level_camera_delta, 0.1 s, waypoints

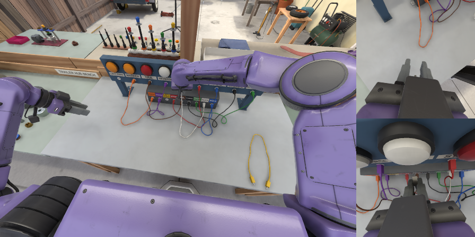R 19 451 486, 1 87 49, 100 0 -3, 12. L -441 442 346, 39 87 31, 62 0 -79, 29. Base. Head 7 56. Camera 625, 0 83 56, 100 0 0

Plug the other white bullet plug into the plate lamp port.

R500500516501513500488 L501500500500500500500 B500500500 E500498
